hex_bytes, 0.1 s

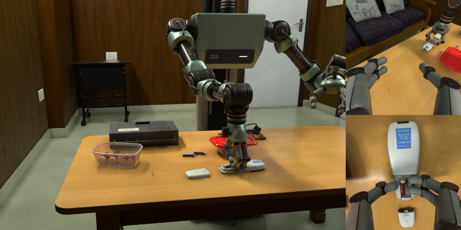R 198 404 930, 0 100 -1, 27 -1 -96, 19, tips 0 -19 129, 12 17 130, -12 17 130. L 538 236 1053, -47 56 -69, -83 0 56, 68, tips 0 43 146, 12 -42 147, -12 -43 147. Base. Camera 420, 0 24 97, 100 0 0

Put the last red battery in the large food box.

800800800800800800D8E80080080080080080080080080080080080080080080075C800800800800800800800800800800800800
